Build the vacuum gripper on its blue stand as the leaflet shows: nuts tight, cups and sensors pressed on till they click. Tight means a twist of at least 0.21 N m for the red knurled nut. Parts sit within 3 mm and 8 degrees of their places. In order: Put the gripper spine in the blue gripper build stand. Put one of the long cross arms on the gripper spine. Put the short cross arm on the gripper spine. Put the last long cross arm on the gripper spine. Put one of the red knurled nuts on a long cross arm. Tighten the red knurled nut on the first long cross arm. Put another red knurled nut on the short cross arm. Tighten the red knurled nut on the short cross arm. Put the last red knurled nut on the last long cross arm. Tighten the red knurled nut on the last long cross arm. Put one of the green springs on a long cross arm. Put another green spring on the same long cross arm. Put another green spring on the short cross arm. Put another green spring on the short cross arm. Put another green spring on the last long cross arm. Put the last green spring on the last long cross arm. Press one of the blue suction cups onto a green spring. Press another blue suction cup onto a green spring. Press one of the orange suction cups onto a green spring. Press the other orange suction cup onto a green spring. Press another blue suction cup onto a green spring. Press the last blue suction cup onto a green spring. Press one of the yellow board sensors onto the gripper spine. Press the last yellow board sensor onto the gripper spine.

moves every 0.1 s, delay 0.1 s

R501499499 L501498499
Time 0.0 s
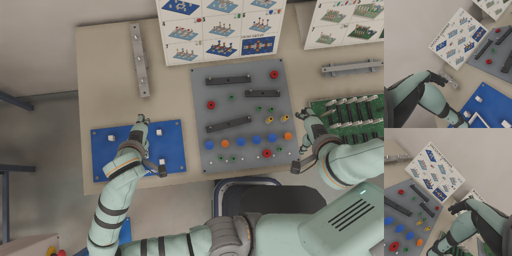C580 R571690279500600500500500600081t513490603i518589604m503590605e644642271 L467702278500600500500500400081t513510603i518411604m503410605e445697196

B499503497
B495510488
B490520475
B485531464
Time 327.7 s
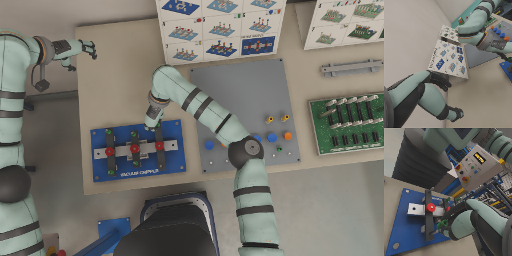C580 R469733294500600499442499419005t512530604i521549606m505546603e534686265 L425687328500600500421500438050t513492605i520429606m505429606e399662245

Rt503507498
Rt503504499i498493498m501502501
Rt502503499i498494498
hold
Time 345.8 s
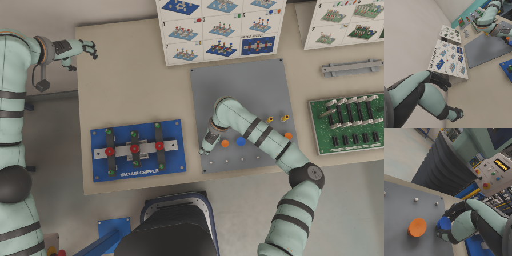C580 R514754278500600500441500419021t513522604i521556606m504556605e576699249 L426687328500600500421500438050t513492605i520429606m505429606e399662245

R494473500500501500500
R483465501500503500500
R470466502500505500500
R458474504500507500500
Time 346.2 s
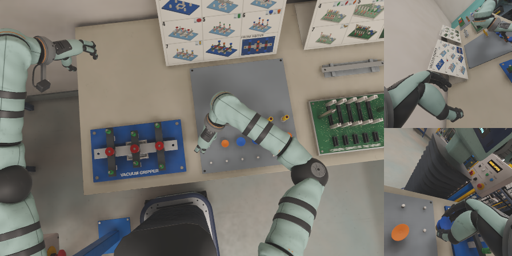C580 R509742279500600501438500421021t513522604i521556606m504556605e576694251 L426687328500600500421500438050t513492605i520429606m505429606e399662245

R452479505499508500500
R451481505500509500500
R451483504501509500500
R450486504500509501500
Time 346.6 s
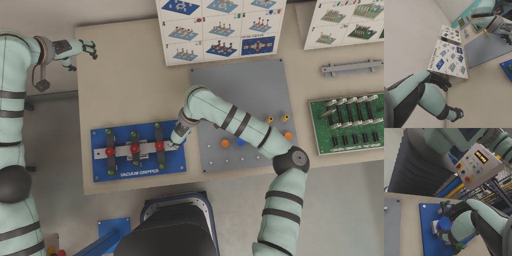C580 R488733282501600500429500430021t513522604i521556606m504556605e564691259 L425687328500600500421500438050t513492605i520429606m505429606e399662245

R449489505500509501500
R448494505501509501500
R448497505501509501500
R449498505501509501500
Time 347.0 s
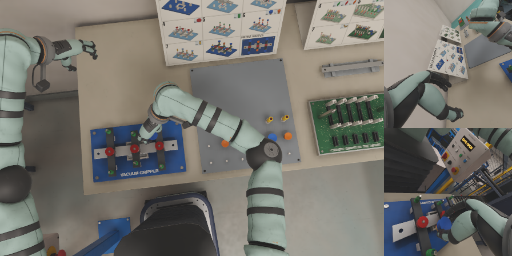C580 R465730284501600499420500440021t513522604i521556606m504556605e546689263 L425687328500600500421500438050t513492605i520429606m505429606e399662245

R449499505501509500500
R449499505501510500500
R450499505502510501500
R452499505502509501500
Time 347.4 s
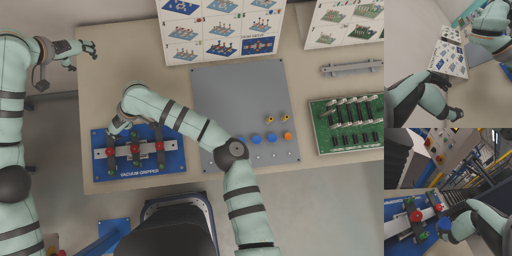C580 R442730287501600498413500452021t512522604i521556606m504556605e525687263 L425687328500600500421500438050t513492605i520429606m505429606e399662245

R461501503501507501500
R477507501501504501500
R490508500502502501500
R498504500
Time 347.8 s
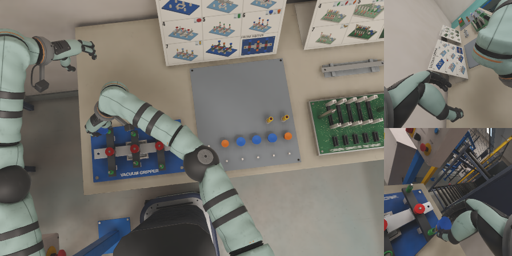C580 R427732289501600499409500459021t512522604i521556606m504556605e506684258 L425687328500600500421500438050t513492605i520429606m505429606e399662245

hold
hold
hold
hold
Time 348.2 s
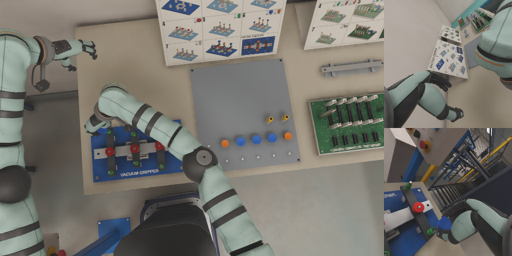C580 R426733289500600500409500459021t512522604i521556606m504556605e505685257 L425687328500600500421500438050t513492605i520429606m505429606e399662245

R502498498
R503498498
R503498498
hold
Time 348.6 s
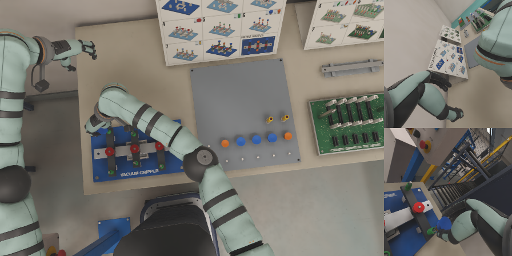C580 R427733289500600500409500459021t512522604i521556606m504556605e505685258 L425687328500600500421500438050t513492605i520429606m505429606e399662245

hold
R502498498
R502499498
R502500499
R503502500
R503504499
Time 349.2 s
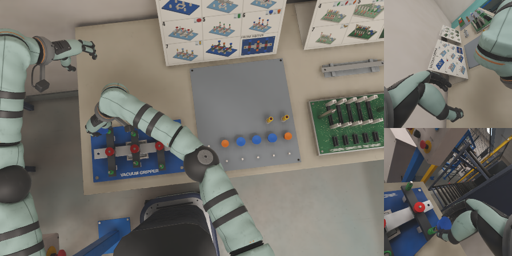C580 R427733289500600500409500459021t512522604i521556606m504556605e505685258 L425687328500600500421500438050t513492605i520429606m505429606e399662245

R502505498
R501505499t503529488i496481493m501487495
R501505499
R502506498
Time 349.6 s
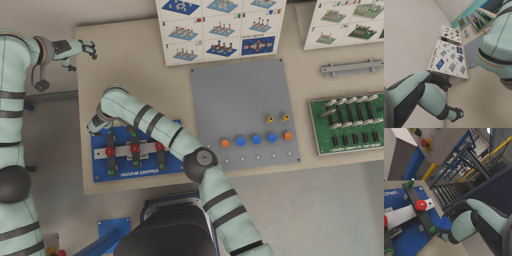C580 R427737289500600500409500459021t512522604i520556606m505556605e504687257 L425687328500600500421500438050t513492605i520429606m505429606e399662245

R502506498
hold
Ri498483494
hold
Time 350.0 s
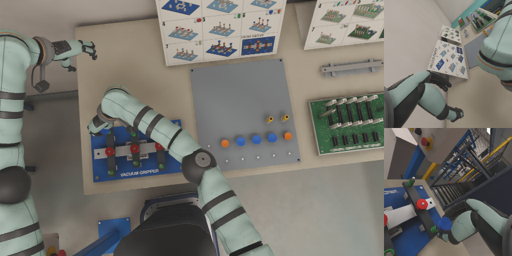C580 R427738289500600500409500460021t512522604i520556605m506556605e504687256 L425687328500600500421500438050t513492605i520429606m505429606e399662245

hold
R502504498500500500500t502523492i498487496m499490497
R502503498t501508498i499495499m500497499
R502502499t500499500i500501500m500501500
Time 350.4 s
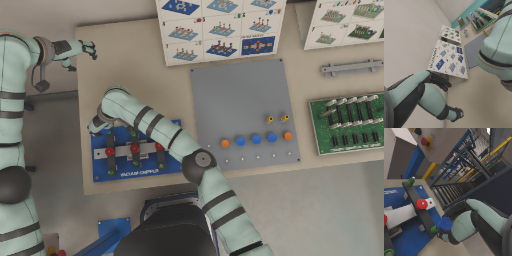C580 R427738289500600500408500460022t512521604i521555605m505556605e504687256 L425687328500600500421500438050t513492605i520429606m505429606e399662245

R502501499t500499500i500502500
Rt500499500i500502500m500502500
R502498498t500498500i500502500m500502500
R502496498t500494500i499505500m500506500
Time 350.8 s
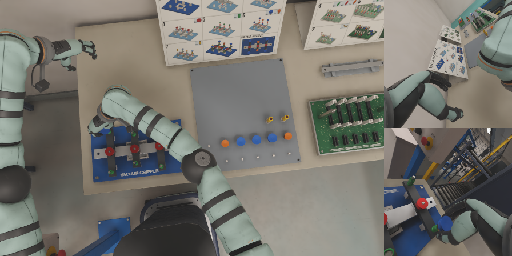C580 R427738290500600500409500460026t512519604i521558605m506558605e504688256 L425687328500600500421500438050t513492605i520429606m505429606e399662245

R502494498t501491500i499509500m500510500
R503487498m500507500
R506479498t501496500m500504500
R521478497500499500500e526494513
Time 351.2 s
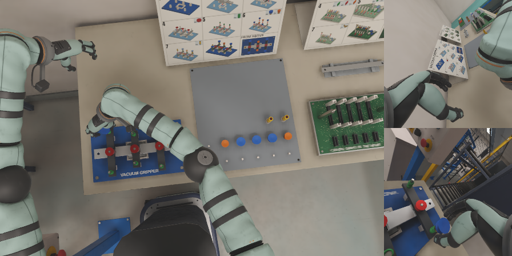C580 R427735289500600500409500460043t512511604i520566606m506567605e505687257 L425687328500600500421500438050t513492605i520429606m505429606e399662245

R537481496500498500500e544498516
R548490496499497500500e550504513
R552498496499496500500
R553502495499496500500
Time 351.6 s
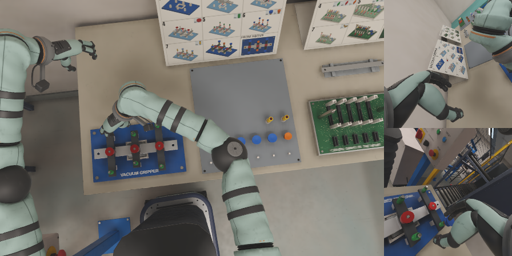C580 R447729288500600501410500456044t513511604i520567605m506567605e529687264 L425687328500600500421500438050t513492605i520429606m505429606e399662245

R553504495499496500500
R552506495499496500500
R552507495499496499500
R552507496499497499500
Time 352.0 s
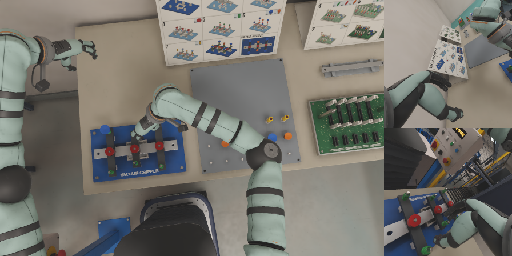C580 R470732286499600501413500451044t513511604i520567605m506567605e551691262 L425687328500600500421500438050t513492605i520429606m505429606e398662245

R552507496499497499500
R552508496499496500500
R552508496499496500500
R552508495499496499500
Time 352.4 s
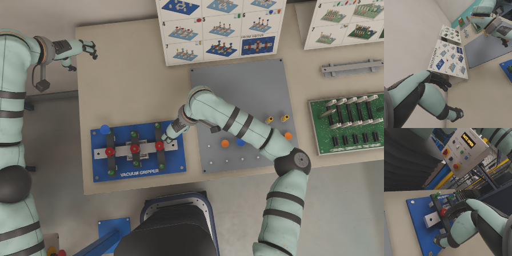C580 R490735285499600501415500447044t513511604i520567605m506567605e565692258 L426687328500600500421500438050t513492605i520429606m505429606e399662245

R551508495499496499500
R551508496499497499500
R551508496499497500500
R551509495500496500500
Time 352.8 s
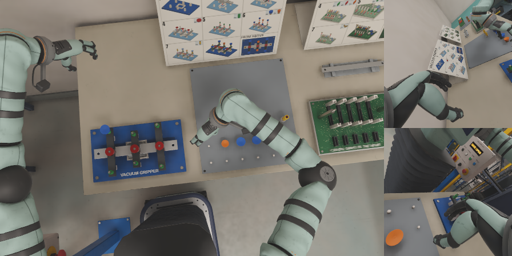C580 R515739283499600500418499443044t513511604i520567605m506567605e584691247 L426687328500600500421500438050t513492605i520429606m505429606e399662245

R551509496500496499500
R549509496499497499500
R545509496500497499500
R532510496500497499500
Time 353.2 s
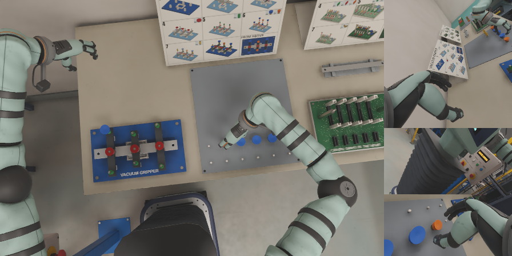C580 R535743282499600500421499439044t513511604i520567605m506567605e591690240 L426687328500600500421500438050t513492605i520429606m505429606e399662245

R518511497
R508507499
hold
hold
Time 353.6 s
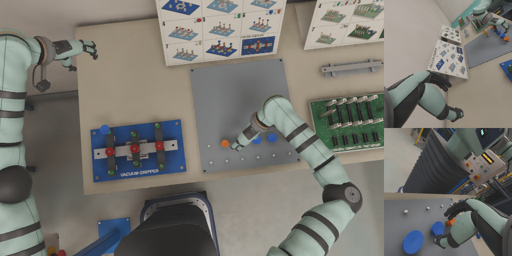C580 R542748281500600500422500437044t513511604i520567605m506567605e594690237 L426687328500600500421500438050t513492605i520429606m505429606e399662245

hold
hold
hold
R498498499
hold
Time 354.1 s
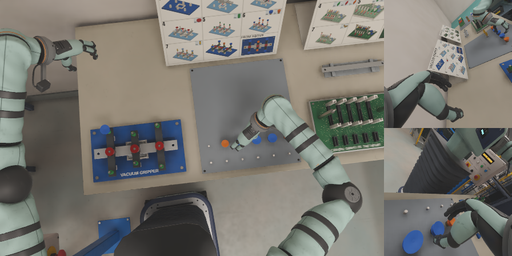C580 R542747281500600500422500437044t513511604i520567605m506567605e594690237 L426687328500600500421500438050t513492605i520429606m505429606e399662245

R498498499
hold
hold
hold
R499506499
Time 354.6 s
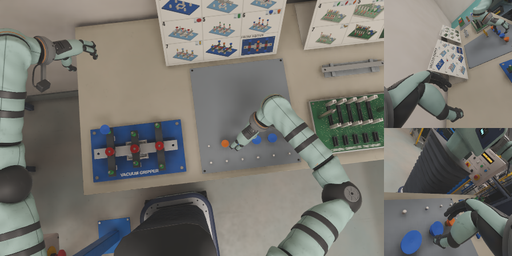C580 R542747281500600500422500437044t513511604i520567605m506567605e594690237 L426687328500600500421500438050t513492605i520429606m505429606e399662245

R499513499
R499514499
R499513499
R499507499
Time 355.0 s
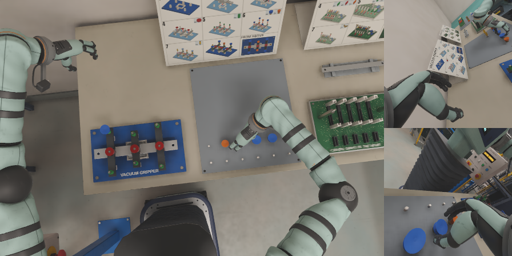C580 R542753281500600499422500437044t513511604i520567605m506567605e592694237 L426687328500600500421500438050t513492605i520429606m505429606e399662245

hold
hold
Rt500504500i500497500m500497500
Rt500510500i500491500m500492500
Rt500513500i500488500m500488500
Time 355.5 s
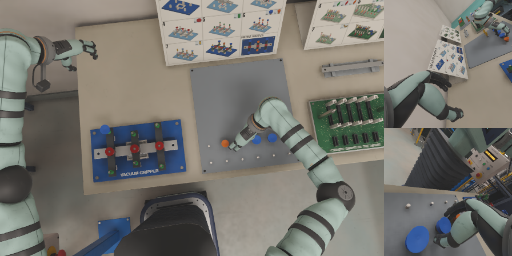C580 R542755281500600500422500437037t513515604i520564606m506564605e592695237 L426687328500600500421500438050t513492605i520429606m505429606e399662245

Rt500512500i500487500m500488500
Rt500511500i500489500m500488500
Rt501509497i499495498m499497498
Rt502521492i498492496m499494495
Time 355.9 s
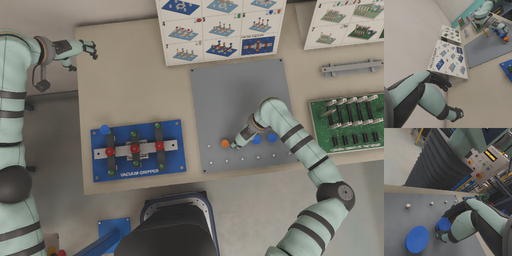C580 R542754281500600500422500437024t512519606i521555607m506556606e592695237 L426687328500600500421500438050t513492605i520429606m505429606e399662245

Rt504531487i498488494m499490493
Rt503528489
Rt503527489i498483495m499486495
hold
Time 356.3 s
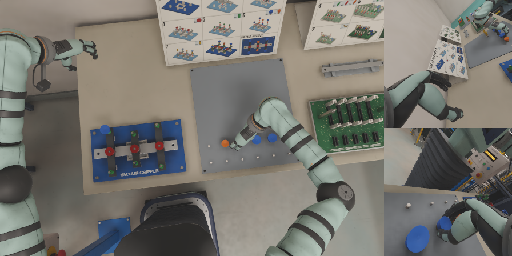C580 R542755281500600500422500437022t513523604i521557605m505557604e592695237 L426687328500600500421500438050t513492605i520429606m505429606e399662245

hold
hold
R500488498
R497477498
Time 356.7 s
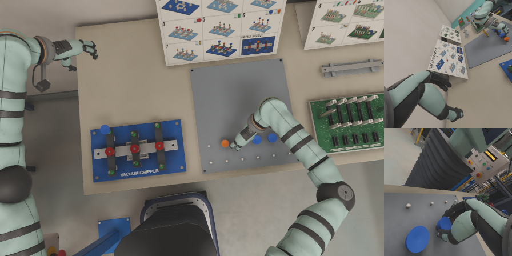C580 R542754281500600500422500437021t513522604i521556606m504556605e592695237 L426687328500600500421500438050t513492605i520429606m505429606e399662245

R486470496500499500500
R474467493500498500500
R462474489500497501500
R453483487500497501500
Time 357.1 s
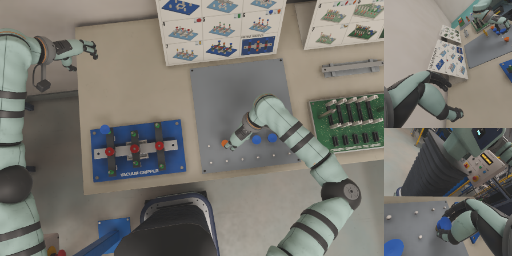C580 R531741279500600500424500435021t513522604i521556606m504556605e592689240 L426687328500600500421500438050t513492605i520429606m505429606e399662245

R450486487500497500500e479501520
R450486487500496500500
R450486486500496501500
R450487486500497501500
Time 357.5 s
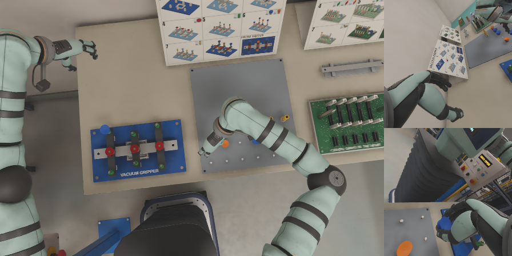C580 R512736274500600500427501432021t513522604i521556606m504556605e585689246 L426687328500600500421500438050t513492605i520429606m505429606e399662245

R450488486500497501500
R451488487500497501500
R450490487500497500500
R449493487500497500500
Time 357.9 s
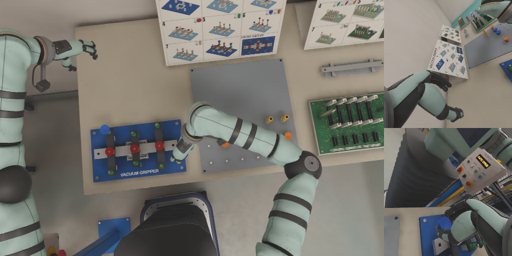C580 R489731269500600500431500428021t513522604i521556606m504556605e571690255 L426687328500600500421500438050t513492605i520429606m505429606e399662245

R449495486500497501500
R450497486500497501500
R450498487500497501500
R450498487501496501500
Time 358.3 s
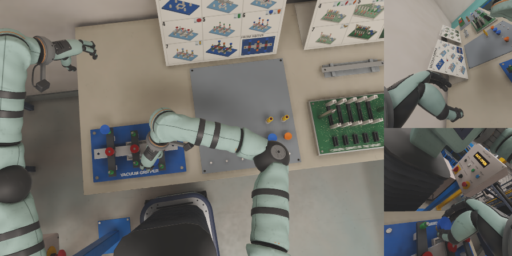C580 R466730263501600499434500425021t513522604i521556606m504556605e551691262 L425687328500600500421500438050t513492605i520429606m505429606e399662245

R450498486501496501500
R450499486501497501500
R451499487501497501500t503528489i497483494m501487495
R455499488500497501500
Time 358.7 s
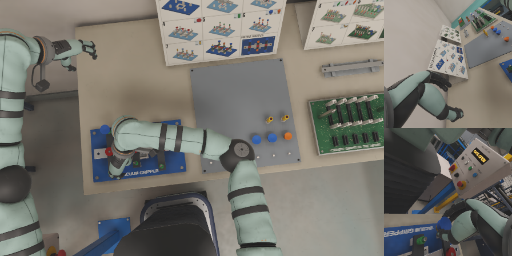C580 R444730257501600500439500421021t513522604i521556606m504556605e529691263 L425687328500600500421500438050t513492605i520429606m505429606e399662245

R468504491
R483509495
R494506498501500501500
hold
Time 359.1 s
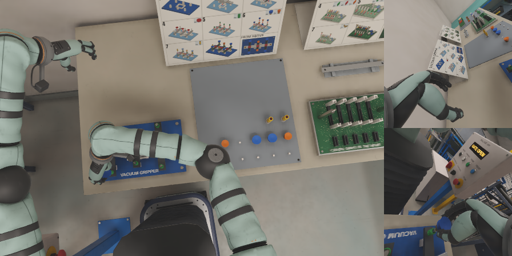C580 R431733254501600499441500419022t513522604i521556605m506557605e513691259 L425687328500600500421500438050t513492605i520429606m505429606e399662245

R502499500
hold
hold
hold
R502499500
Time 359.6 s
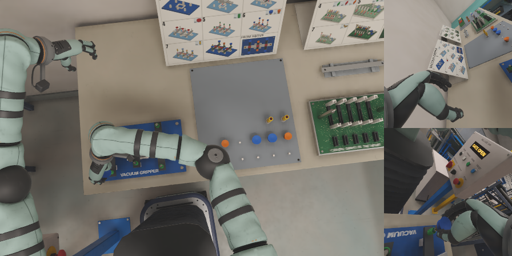C580 R431733254500600500441500419022t513522604i521556605m506557605e513691259 L425687328500600500421500438050t513492605i520429606m505429606e399662245

R503499500
hold
hold
hold
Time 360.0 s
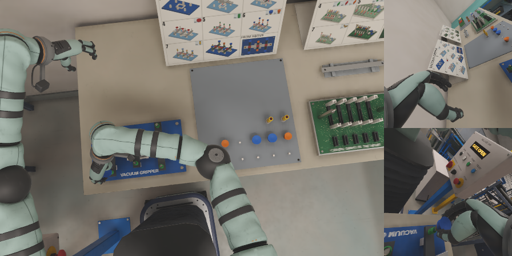C580 R431733255500600500441500419022t513522604i521556605m506557605e513691259 L425687328500600500421500438050t513492605i520429606m505429606e399662245

R500501499
R500503500
R500504500
R501505499
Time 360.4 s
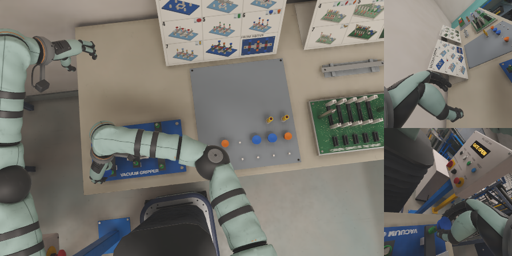C580 R431734255500600500441500419022t513522604i521556605m506557605e513692259 L425687328500600500421500438050t513492605i520429606m505429606e399662245

R501506498
R501506499
R501506499
R502506499
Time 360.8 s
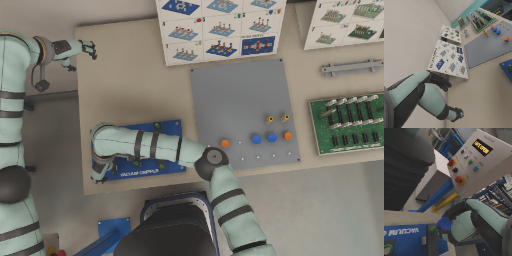C580 R431737255500600500441500419021t513522604i521556605m506557605e513693258 L425687328500600500421500438050t513492605i520429606m505429606e399662245

hold
R501504500
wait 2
Rt502515496i498491498m499494498
R501503500t500499500i500499500m500499500
R501502500i500501500m500501500
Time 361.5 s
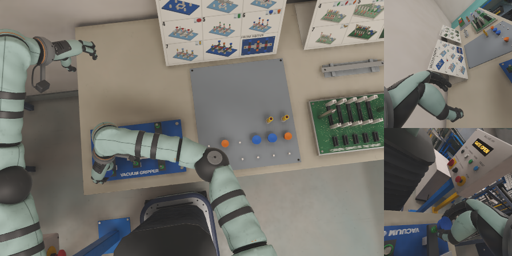C580 R431738255500600500441500419022t513522604i521556605m506557605e513694258 L425687328500600500421500438050t513492605i520429606m505429606e399662245

R501501500t500499500i500502500m500501500
R501498499t500499500i500502500m500502500
Rt500498500i500503500m500503500
R502496498t500492500i500508500m500508500
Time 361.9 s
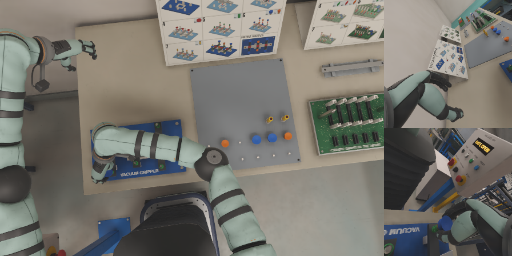C580 R431738255500600500441500419026t512520604i521558606m506558605e513694258 L425687328500600500421500438050t513492605i520429606m505429606e399662245

R502495499t500493500i499507500m500506500
R502488499t500495500m499504500
R505480500
R518479504500501500500
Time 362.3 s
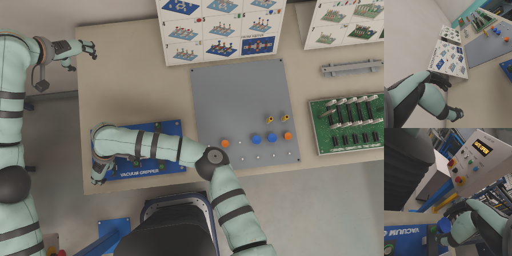C580 R431736255500600500441500419039t512513604i520565606m506565605e513693259 L425687328500600500421500438050t513492605i520429606m505429606e399662245

R533481508500502500500
R544489510500503500500
R549497511499504500500
R551502512499504500500
